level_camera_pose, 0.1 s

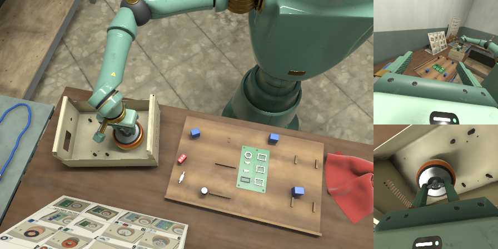R -237 820 338, 0 100 0, -98 0 19, 41. L 588 489 297, -91 13 -40, -40 6 92, 110. Camera 892, -4 92 40, 100 4 0
R441705335500600500402500519041 L647622324409513460460506592110

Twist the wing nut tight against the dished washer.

R441705335500600500413500550035
